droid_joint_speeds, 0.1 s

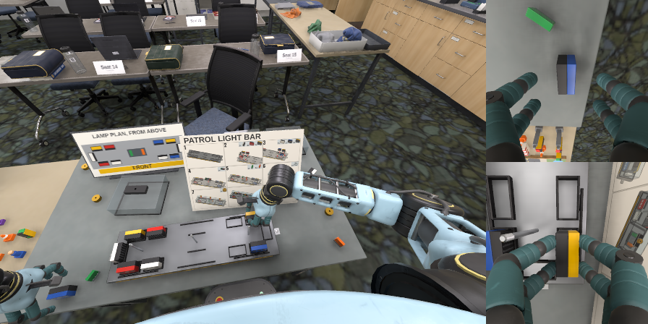R joints 35 44 -68 116 55 -75 63, 352 -85 920, 0 26 -96, 100 1 0, 20, tips 19 -18 130, 19 19 131, -19 19 130, -19 -18 130. L joints 63 110 -109 117 -115 49 -159, 222 520 918, 0 14 -99, -100 -4 0, 66, tips 19 41 131, 19 -41 131, -19 -41 131, -19 41 131. Torso joints 840. Base. Camera 126 -9 1532, 60 -9 -79, -15 -99 0

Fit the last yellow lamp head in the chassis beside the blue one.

[-0.05, -0.02, -0.03, -0.07, -0.09, 0.07, 0.02, 0.95, 0.000, 0.000, 0.000, 0.000, 0.000, 0.000, 0.000, 0.000, 0.000, 0.000, 0.000, 0.000, 0.00, 0.00, 0.00, 0.00, 0.00, 0.00, 0.00, 0.41, 0.000, 0.000, 0.000, 0.000, 0.000, 0.000, 0.000, 0.000, 0.000, 0.000, 0.000, 0.000, 0.000, 0.000, 0.000, 0.00]
